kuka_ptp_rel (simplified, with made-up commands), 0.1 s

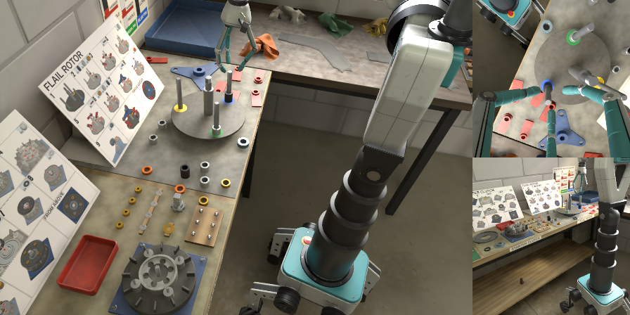R joints 119 46 -118 126 99 -72 64, 496 -159 998, 4 2 -100, 98 17 5, 44, tips 0 -28 199, 25 14 200, -24 15 199. Torso joints 375. Base. Camera 106 740 1624, 25 -64 -73, -91 -41 5

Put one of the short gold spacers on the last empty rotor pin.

PTP_REL {A1 -0.19, A2 -2.95, A3 0.98, A4 0.82, A5 0.39, A6 0.60, A7 3.64}
GRIP(44.3)
